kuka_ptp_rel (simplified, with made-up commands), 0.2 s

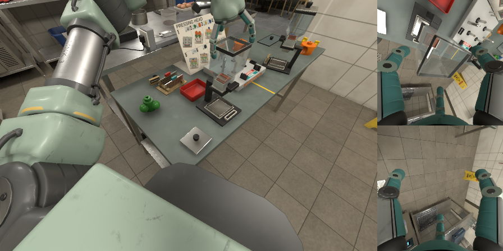R joints 126 65 -69 118 -150 157 -146, 403 -371 453, 54 -13 -83, 51 -74 44, 142, tips 0 -82 147, 71 41 147, -71 41 147. L joints 112 29 -87 76 -118 105 53, 633 150 353, 36 -14 -92, 75 63 19, 132, tips 0 75 147, 63 -36 147, -64 -37 147. Torso joints 315. Base. Head 27 52. Camera 93 33 562, 55 28 -79, 45 -89 0

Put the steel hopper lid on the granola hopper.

R: PTP_REL {A1 -0.05, A2 -0.03, A3 0.00, A4 -0.04, A5 -0.01, A6 -0.04, A7 0.01}
L: PTP_REL {A1 2.21, A2 -0.33, A3 -0.31, A4 -1.44, A5 0.75, A6 1.92, A7 -1.79}
L: GRIP(132.5)
